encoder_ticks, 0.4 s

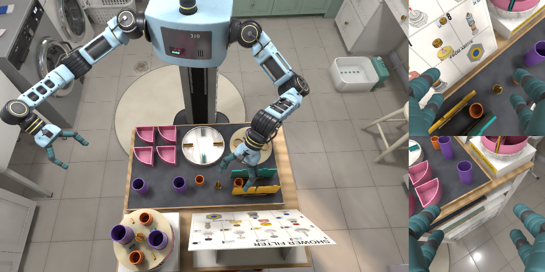R joints 60 49 -31 60 97 -92 24, 595 -338 216, 25 66 -71, 93 -36 0, 87, tips 19 -51 131, 19 52 131, -19 52 131, -19 -52 131. L joints 44 50 -29 103 63 -78 91, 592 248 206, 55 -29 -78, -50 -87 -4, 87, tips 19 51 131, 19 -52 131, -19 -52 131, -19 52 131. Torso joints 736. Base. Camera 886 197 1034, -47 -8 -88, -15 99 -1
2726,2609,1699,2735,3151,1000,2320,87,19,-51,131,19,52,131,-19,52,131,-19,-52,131,2553,2618,1722,3224,2761,1161,3086,87,19,51,131,19,-52,131,-19,-52,131,-19,52,131,736,0,0,2048

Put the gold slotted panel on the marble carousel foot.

2727,2608,1698,2734,3150,1000,2320,54,19,-33,131,19,35,132,-19,34,132,-19,-35,132,2654,2589,1718,2889,3008,1019,2472,53,19,33,131,19,-35,131,-19,-35,132,-19,35,131,736,0,0,2048
